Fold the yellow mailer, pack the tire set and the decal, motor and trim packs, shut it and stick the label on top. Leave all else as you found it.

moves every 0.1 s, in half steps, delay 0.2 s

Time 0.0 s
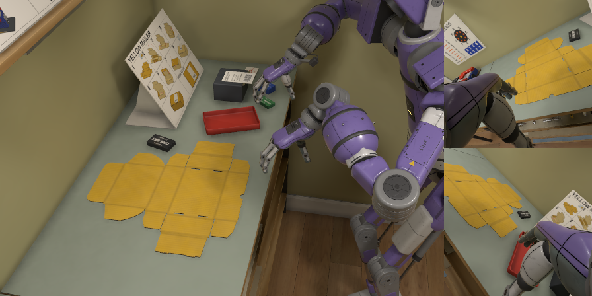C538 R535741623500600500401500488096t515488623i521606624m504606625r487607622e600689690 L533730528500600500599500512096t515512623i521394624m504394625r487393622e585704463

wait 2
Li501500500r500511501
Li502500500m501500500r500542494
Li502500500m502500500r502563467
Lr503550448
Lr502522457
Lr501503477
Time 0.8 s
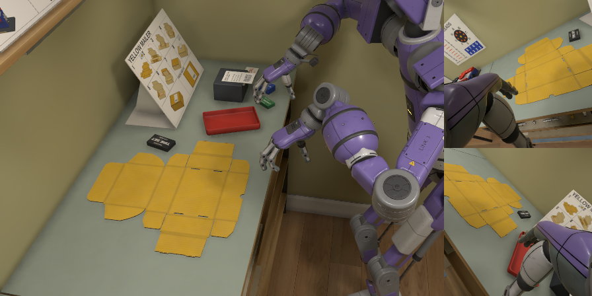C538 R535741623500600500401500488096t515488623i521606624m504606625r487607622e600689690 L533730528500600500599500512096t515512623i523395624m505394625r488439613e585704463

hold
Lr500499496
Rm500498500
Ri498500500m500481499r500489501
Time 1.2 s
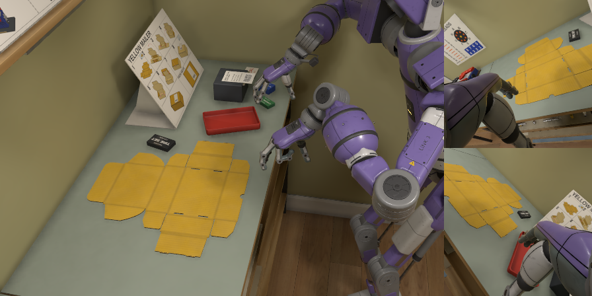C538 R535741623500600500401500488096t515488623i521606624m504606625r487607622e600689690 L533730528500600500599500512096t515512623i523394624m506394625r490460568e585704463

Ri496500500m500456485r500458494
Ri495500500m502445462r502437467
Rm502460457r503450448
Ri498500500m502483470r502479458
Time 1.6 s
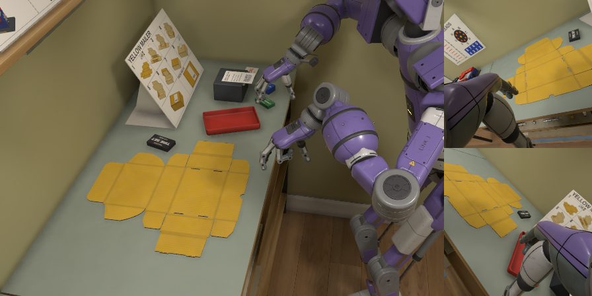C538 R535741623500600500401500488085t515488623i518605624m504571617r487576620e600689690 L533730528500600500599500512096t515512623i523394624m506394625r490459566e585704463

Rr501497480
Rm500499494r500499493
Ri500499500m500500495r500500495 Li501502501
R500498500t500506501i500494501 L500498500t500499500i500503501
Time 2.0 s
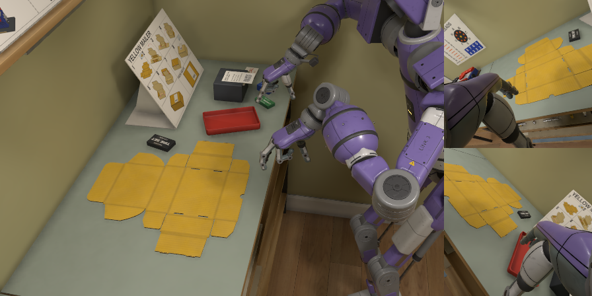C538 R535741623500600500401500488071t515488623i515605624m506543579r490540570e600689690 L533730528500600500599500512096t515512623i523394624m506394625r490459566e585704463

R500494500t500511501i500489501 L500494500t500489503i500508502m500506501r500500499
R500494500t500512501i500486498 L500492500t500498501i500502501m500503500r500501500
R500496500t500511499i500486492 L500496500t500492502i500503501m500505500
Rt500511493i500486485 Lt500502499i500498499m500501499r500500501
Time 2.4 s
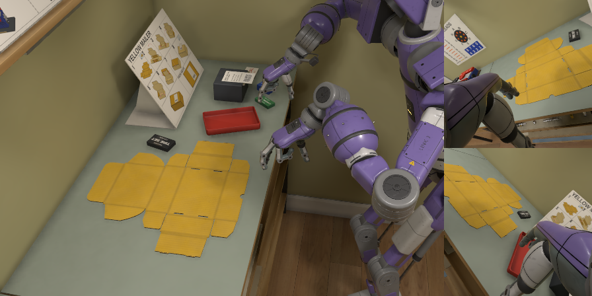C538 R535740623500600500401500488058t515496624i515596625m506543574r490540566e600689690 L533729528500600500599500512093t515507625i523400626m506397626r490459565e584704463

Rt500513485i500490486
Rt501510484i500497492
R500502500t500503491i501498497 Le501512505
R500508500t499500499i500501500e503518499 L499506502e505560526
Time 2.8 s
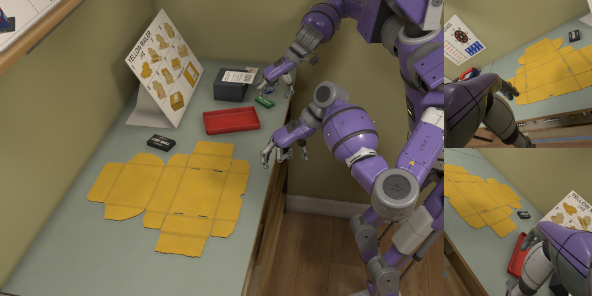C538 R535740623500600500401500488033t516513614i516578609m506543574r490540566e600688690 L533729528500600500599500512093t515507624i523399625m506399625r490460566e584704463

R500512500t500505500i501494498m500500499r500500498e505532496 L500514500e510600550
Rt500503498i500499499m500501500r500501500e506536497 Le512606563
Rt501506497i501495498m500500499r500500499 Le508568549
Rt500499498i499502500m500500501r500500501 L500498500
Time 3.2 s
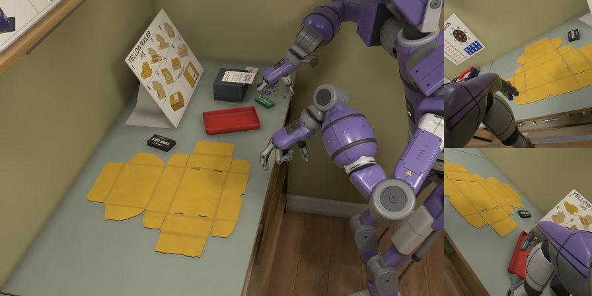C538 R535741623500600500401500488030t515515609i516577608m506543574r490540566e601692690 L533730528500600500599500512095t515508624i524398625m506399625r490460566e586715469

hold
hold
hold
B502502496
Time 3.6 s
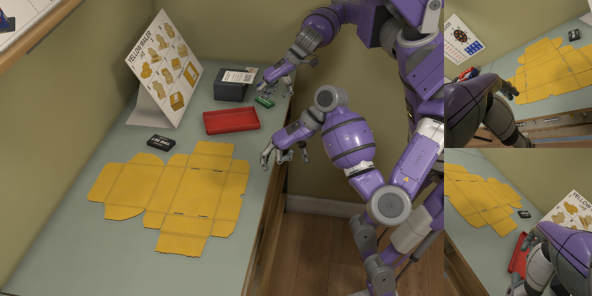C538 R535741623500600500401500488028t516517607i516576607m506544574r490540566e601694690 L533730528500600500599500512095t515508624i524398625m506399625r490460566e587723475

B506506485
B511511470
B517516456
B523520444
B527523435
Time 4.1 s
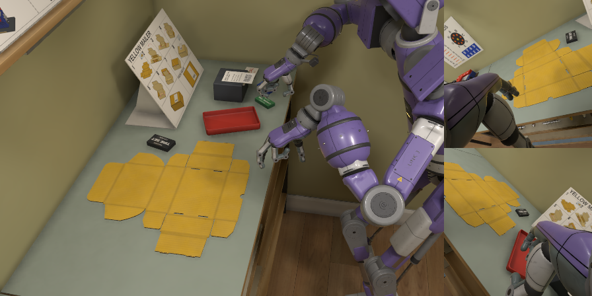C538 R535741625500600500400500492028t516517607i516577607m506544575r490540566e604694688 L529730530500600500600500508095t515508624i524398625m506399625r490460566e581723474

B529525429
B530527425
B530527425
B528525430
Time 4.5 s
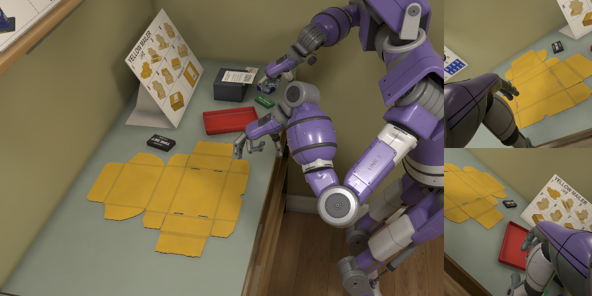C538 R537741631500600500400500508028t516517607i516577607m506544575r490540566e617694682 L516730538500600500600500492095t515508624i524398625m506399625r490460566e555723476

B525522437
B522519446
B517515459
B511510473
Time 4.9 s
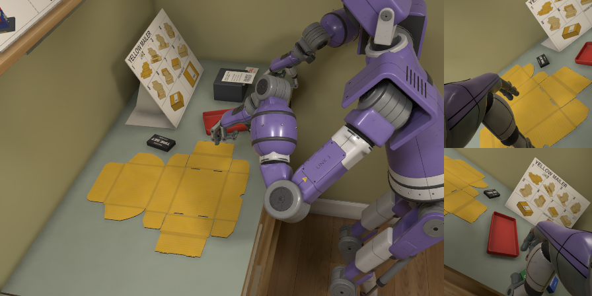C538 R540741639500600500404500529028t516517607i516577607m506544575r490540566e629694672 L501731552500600500596500471095t515508624i524398625m506399625r490460566e526723483

B504504488
hold
hold
hold
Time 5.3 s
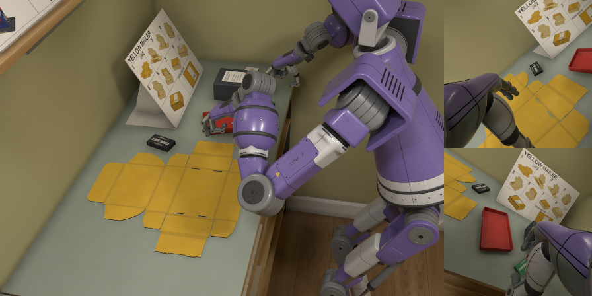C538 R542741642500600500408500539028t516517607i516577607m506544575r490540566e634694667 L493731561500600500592500461095t515508624i524398625m506399625r490460566e514723488

hold
hold
L497502501498502499500
L493504500495506497500
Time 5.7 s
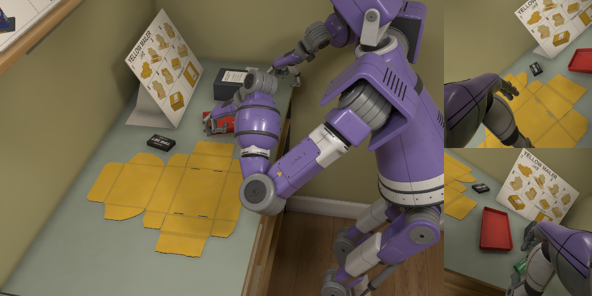C538 R543741643500600500408500539028t516517607i516577607m506544575r490540566e634694667 L494730561500600500592500461095t515508624i524398625m506399625r490460566e515723488

L482510499490512497500e497498501
L470518496487518495500e497498501
L459524495484524491500e497496501
L451526492482530487500e496492500
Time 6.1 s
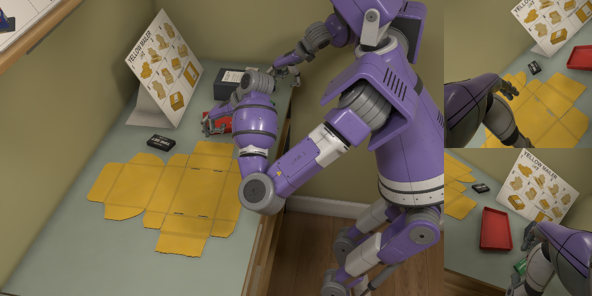C538 R543741643500600500408500539028t516517607i516577607m506544575r490540566e634694667 L492731561501600496590497457095t515508624i524398625m506399625r490460566e514723488

L443528490483536485500e493490500
L436532486487542486500e494492499
L432532481493544484500e494492499
L431530478498544487500e492490498
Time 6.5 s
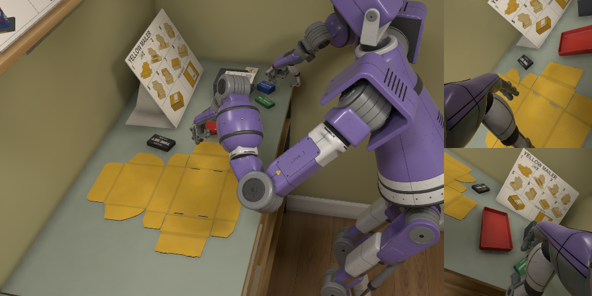C538 R543741643500600500408500539028t516517607i516577607m506544575r490540566e634694667 L483737559508598482578483440095t515508624i524398625m506399625r490460566e513721488

L427530474504546489500e492490498
L428528472510544492500e494490499
L428526472516540496500
L433524472518534501500
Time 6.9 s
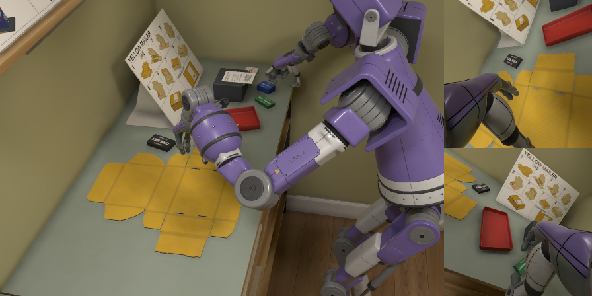C538 R543741643500600500408500539028t516517607i516577607m506544575r490540566e634694667 L468744554512597477552474419095t515508624i524398625m506399625r490460566e511719488

L437524470520530505500
L444520472521524508500
L451516473518518508500
L461514480516514509500
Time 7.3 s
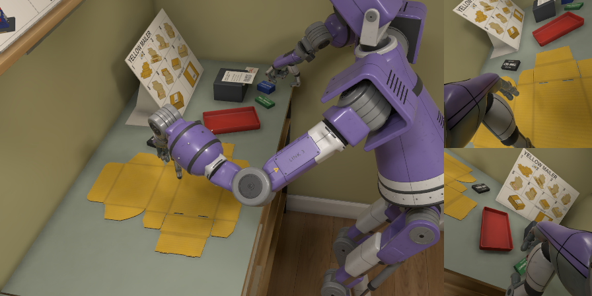C538 R543741643500600500408500539028t516517607i516577607m506544575r490540566e634694667 L454749549508599487529485405095t515508624i524398625m506399625r490460566e510717488

L468510484513510510500
L479508488508506507500
L490504494504504505500
L497502498
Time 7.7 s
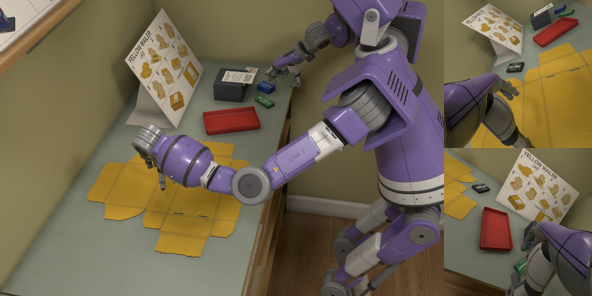C538 R543741643500600500408500539028t516517607i516577607m506544575r490540566e634694667 L444752545502600498518498402095t515508624i524398625m506399625r490460566e509716489

L500500500500500500500
L500500500
hold
hold
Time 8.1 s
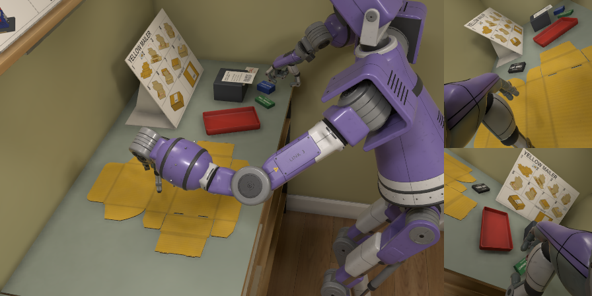C538 R543741643500600500408500539028t516517607i516577607m506544575r490540566e634694667 L443753544500600500517500401095t515508624i524398625m506399625r490460566e509716489

R498504499498502499500
R495514497496504500500
R489524491493508500500e490532494
R482534483488510500500e481546489
R474544473487512499500e471562486
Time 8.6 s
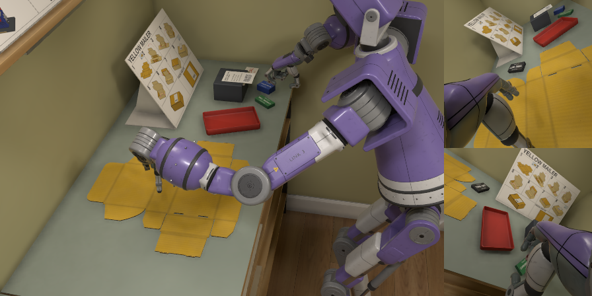C538 R542743642500600498409501541028t516517607i516577607m506544575r490540566e633696667 L443753544500600500517500401095t515508624i524398625m506399625r490460566e509716489

R468552460484512500500e460574477
R459556444484512500500e447578471
R449556424485508498500e431580464
R441554403488504497500e414578457
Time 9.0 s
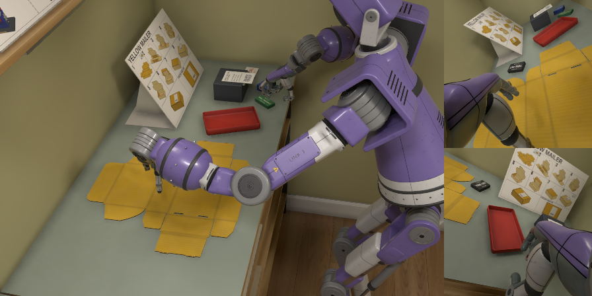C538 R538751637500599489412505547028t516517607i516577607m506544575r490540566e627709664 L443753544500600500517500401095t515508624i524398625m506399625r490460566e509716489

R436546384489498498500e401570451
R434534371493494500500e391558445
R436522360499490502500e382544440
R440510354504484505500e377530433
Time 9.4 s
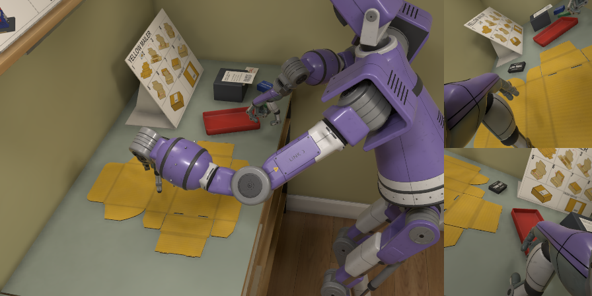C538 R525763617501598479414511549028t516517607i516577607m506544575r490540566e609725655 L443753544500600500517500401095t515508624i524398625m506399625r490460566e509715489

R447498358511482509500e381512430
R454490364515482511500e385500428
R464482375517482515500e394486429
R472478386520482517500e405480433
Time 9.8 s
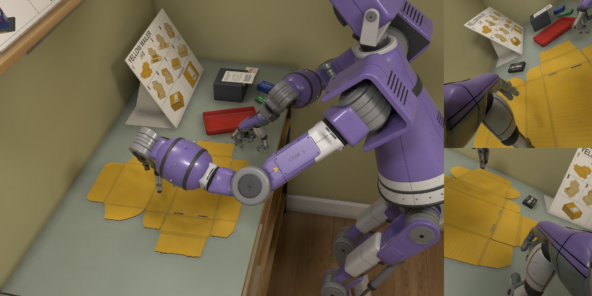C538 R511765583499599484408506539028t516517607i516577607m506544575r490540566e584732641 L443753544500600500517500401095t515508624i524398625m506399625r490460566e509716489

R478476404519484518500e419474436
R484478421517486519500e435474446
R490480438515488518500e451474457
R492484454513490514500e465478465
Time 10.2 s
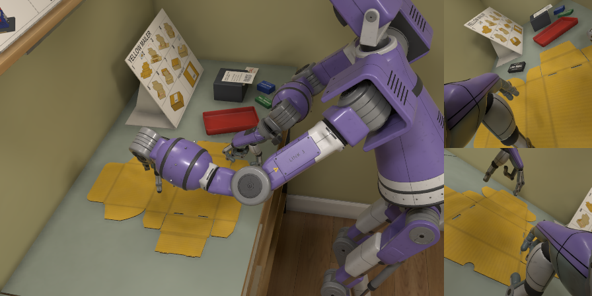C538 R504761561489599497404490528028t516517607i516577607m506544575r490540566e563728627 L443753544500600500517500401095t515508624i524398625m506399625r490460566e509716489

R494490471507494508500e478486478
R498496487
hold
R500498500500500500500
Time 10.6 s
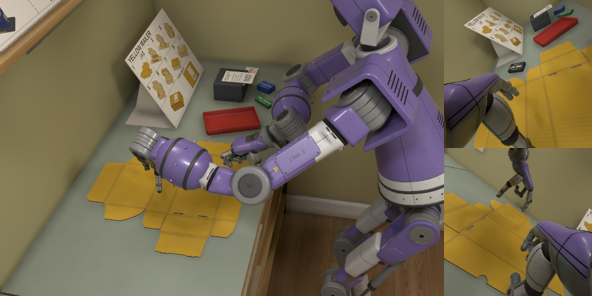C538 R502758553480598504404480521028t516517607i516577607m506544575r490540566e555723620 L443753544500600500517500401095t515508624i524398625m506399625r490460566e509715489

R500500500
hold
R500512500499500497500 L500518500
R499530497499500495500 L501548503
R499544497499500490500 L501572503
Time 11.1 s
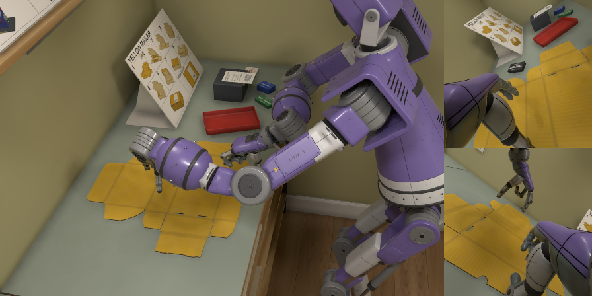C538 R502758553480598504404479521028t516517607i516577607m506544575r490540566e554723619 L443753544500600500517500401095t515508624i524398625m506399625r490460566e509716489

R498546496497500489500 L501578503
R498546496497500489500e505508496 L501564503
R499546497499500490500e505506496 L501540503
R499536497498500492500 L500524500
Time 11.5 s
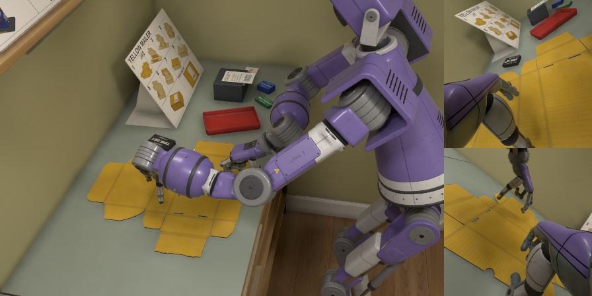C538 R502766552486599503403486521028t516517607i516577607m506544575r490540566e556726618 L443766544500600500517500401095t515508624i524398625m506399625r490460566e511719491

R501518498 L500518500
L500514500
hold
hold
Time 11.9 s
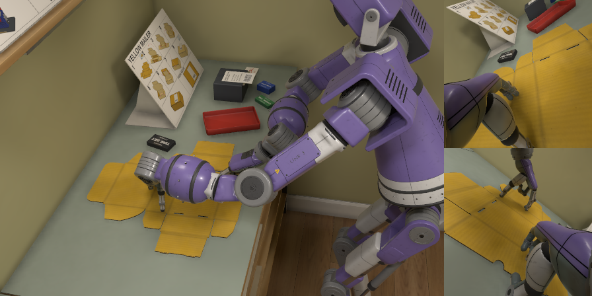C538 R502773552492600502403491521028t516517607i516577607m506544575r490540566e557727617 L443772545500600500517500401095t515508624i524398625m506399625r490460566e511721493

Lm500499501
L501506498
L501508498
L500510500
L500512500497500498500m500498501
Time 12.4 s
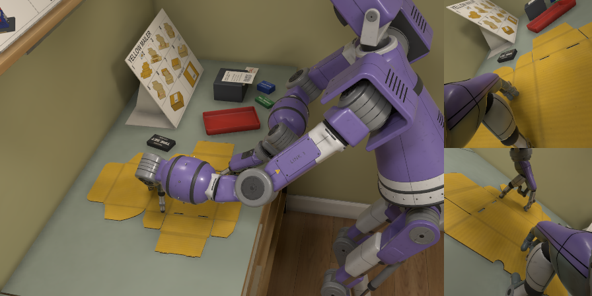C538 R502773552491600502403491521028t516517607i516577607m506544575r490540566e557727617 L443773545500600501517501401094t515508624i524398625m506399625r490460566e512721493

Lm500498501
hold
Lm500497501
hold
R497504501 L501512498
R497514501 L501516498
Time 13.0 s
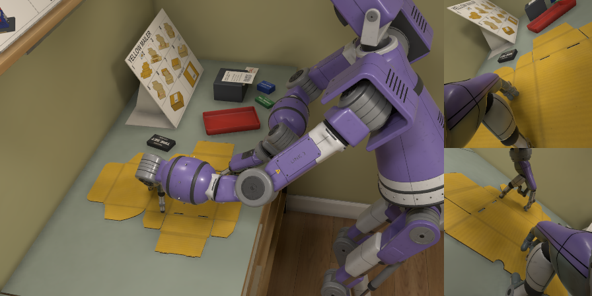C538 R502773552491600502403491521028t516517607i516577607m506544575r490540566e557727617 L443773545499600502517502401094t515508624i524398625m507399625r490460566e512721493

R497522501 L501522498495500497500t500499500m499496500
R493522500 L503526499492500498500
R487516502 L503530499
R482508503
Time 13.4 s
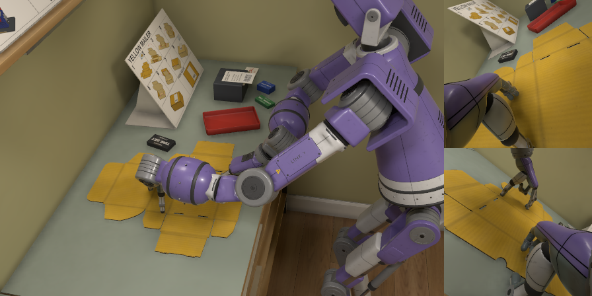C538 R502775552491600502403491521028t516517607i516577607m506544575r490540566e558728617 L443773545499600502517502401095t515509624i524398625m507399625r490460566e512721493

R481504505 L502530497t499497500m498495502
Lt500496501
Lt500495501m498494502
hold
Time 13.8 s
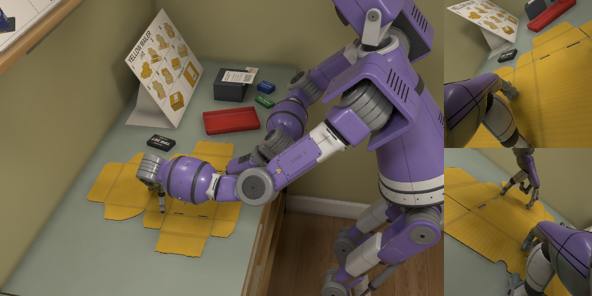C538 R500777552492600502403491521028t516517607i516577607m506544575r490540566e558728616 L443773545498600501517502401095t515509623i523398625m507399624r490460566e512721493

Rt501500500 Lt499495501m497494502
R492504502
R489504503 Lm497494502
R486504504 L501530498491500495500m497494502
hold
Lm497494502
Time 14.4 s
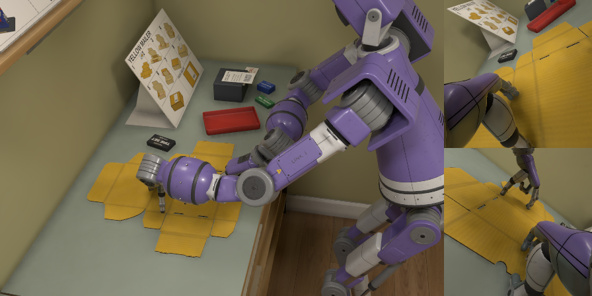C538 R500777552492600502403492521029t516516607i516577607m506544575r490540566e557728616 L443773545498600502517502401094t515508623i524398625m507399625r490460566e512721493

Rt501502500
hold
R491504504502500504500t502503499 Lm497493501
R491500504504500516500
R494496503506502529500e505504503
R494492503507502536500 L503532499
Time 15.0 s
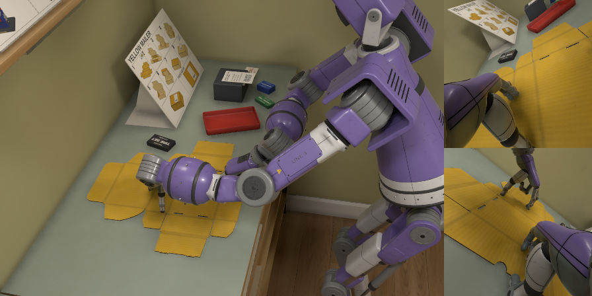C538 R499777552491600502403491521030t516516607i516577607m506544575r490540566e557728616 L443773545498600502517502401093t515507624i524398625m506399626r490460566e512721493

R495490501507500539500 Lt501498501
R495488501509500540500t500503499
R495484501508500537500
R492476502505500526500e497500498 Lt502499500
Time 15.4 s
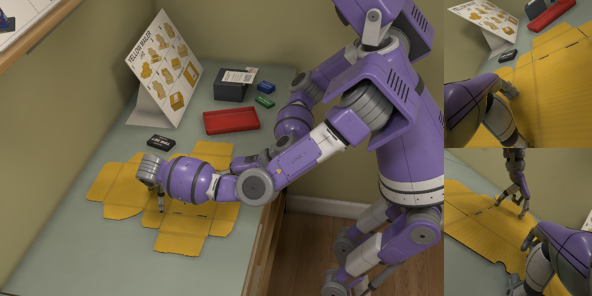C538 R499775552468595507407468520029t517516607i516577607m506544575r490540566e559729617 L443773545498600502517502401093t514506624i524398625m505397626r490460566e512721493

R486468504501502514500e489490503 Lt503499500
R479454504499502502500e483480506 Lm500495500
R471442506498500492500t500502499e479474508
R457432510497500482500e471466511 Lt503499500
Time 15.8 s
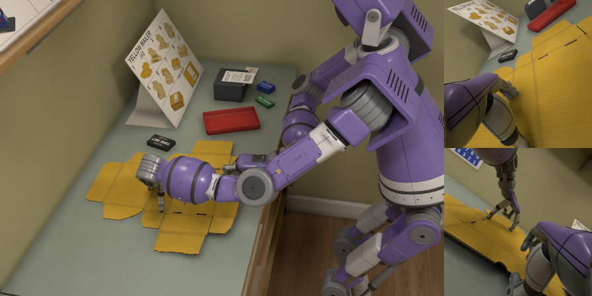C538 R499770553452587511415450518028t516517607i516577607m506544575r490540566e559730616 L443773545498600502517502401092t514505624i524398625m505397626r490460566e512721493

R445426512495502476500e464458507 Lt504499501m500496501
R436426511495502476500e460452502 Lm501498501
R430430512495502476500e460450497 Lt506500500
R421434516494502475500t503502499e462448494 Lt506500500m503499501
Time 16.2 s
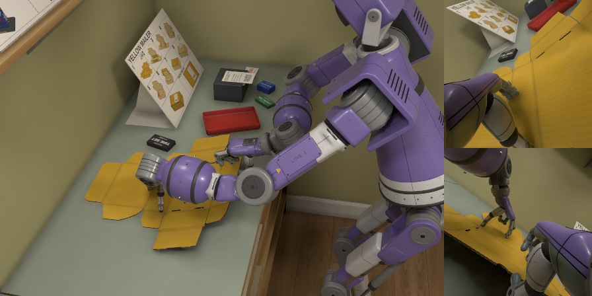C538 R494756554462592508410461519028t514517606i516577607m506544575r490540566e554723618 L442773545498600501517501402093t513504624i524398625m503395625r490460566e511721494

R426450515494500478500t503502499 Lt507500500m503500501
R475494504498500492500 Lm503501502
R530542492501500505500t503501500 Lt507500501m504501502
R555568488504500514500 Lm504501502
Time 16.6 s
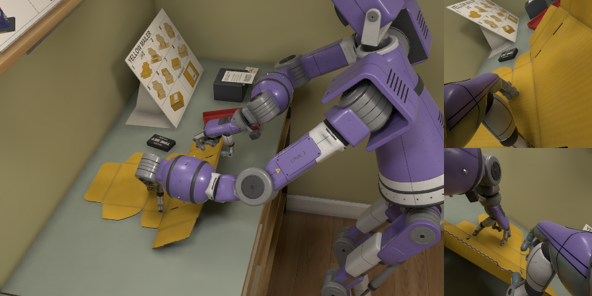C538 R481742556479598505405478520027t515518606i516577607m506544575r490540566e546713617 L442773545498600501517501402093t514505624i524398625m504395625r490460566e511721494

R553572489503502515500t502500500e532544505 Lt507500500m504502502
R544572491503502515500t501500500e531538502
R540570491502500513500e531536499 Lm504502502
R537558492500500507500t500499500 Lm504503501
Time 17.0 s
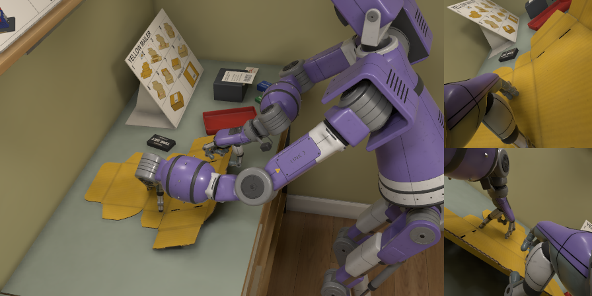C538 R490753554472596506406472520027t517518606i516577607m506544575r490540566e551720618 L442773545498600501518501402093t515505625i524398625m505396625r490460566e511721494

R538550494501500503500
R530550501501500503500t499499500 Lm503504502
R514554508501500503500t498499500 Lm503504502
R486544513501500503500e506506501
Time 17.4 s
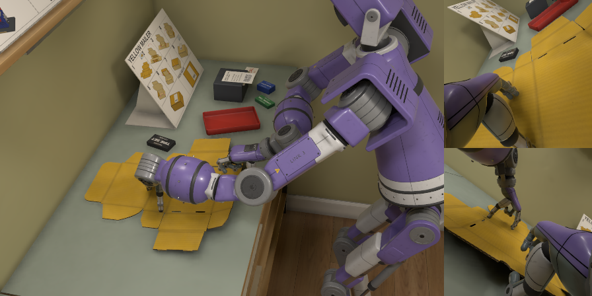C538 R497764553466594507408466520027t518518606i516577607m506544575r490540566e557727618 L442773545498600501518502402093t516506624i524398625m506396625r490460566e511721494

R462524513501500503500t499500500e493494500 Lm503505502
R467510509501500503500e491492499
hold
R497500501 Lm503505502
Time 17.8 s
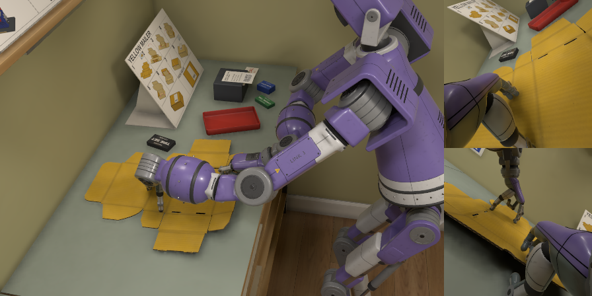C538 R497773555464593508409463519028t516517607i516577607m506544575r490540566e559729618 L442773545498600501518501402093t516506624i524398625m506396625r490460566e511721494

Lm503506502
L514526496
L519496495492504493500
L528466491492508493500m504507503
L551458484495522497500t499500501
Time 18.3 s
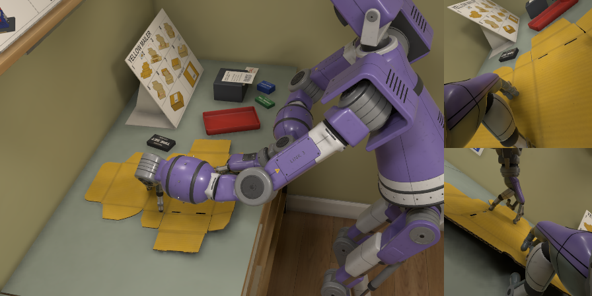C538 R495774555463593508409463519028t516517607i516577607m506544575r490540566e559729618 L442773545498600501518501402094t516506624i524398625m506396625r490460566e511721494

L577472475499534497500t495502500m498498499
L580506475499534497500t495502500m497496498
L560528480499526497500
L534538490499516497500t499501500m499498499
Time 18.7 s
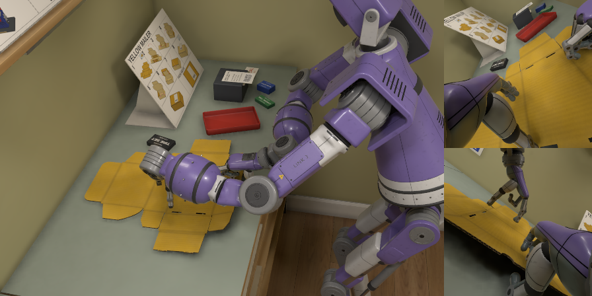C538 R495774555463593508409462519028t516517607i516577607m506544575r490540566e559729618 L452767542500600498503498400091t518506625i523398625m509402627r490460566e515722485

L512536495
L501534498
L501532498
L502532497m499499501
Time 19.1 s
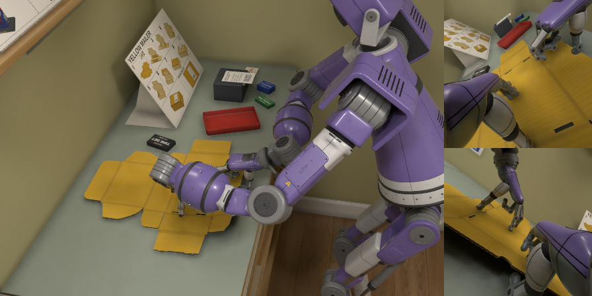C538 R495774555463593508409462519028t516517607i516577607m506544575r490540566e559729618 L460772539500600498491498400094t516508624i523398625m507399625r490460566e519725481

Lt499500500
Lm498499502
Lm498498503
L502524497
